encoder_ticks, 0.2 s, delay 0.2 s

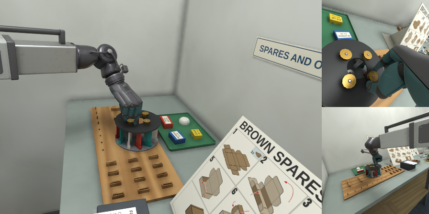R joints -9 86 128 -36 -76 78, 710 -2 958, -1 0 -100, 44 -90 0, 8, tips 15 27 122, 16 67 123, 7 32 71, -8 28 66, -17 31 57. Torso joints 705. Base. Camera 439 -605 1335, 49 76 -43, 86 -50 9
1950,3022,128,1638,1179,2937,8,15,27,122,16,67,123,7,32,71,-8,28,66,-17,31,57,705,0,0,2048

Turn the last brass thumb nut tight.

2040,3017,71,1932,1484,2248,5,15,31,122,16,66,123,6,37,87,-9,31,78,-18,32,71,705,0,0,2048
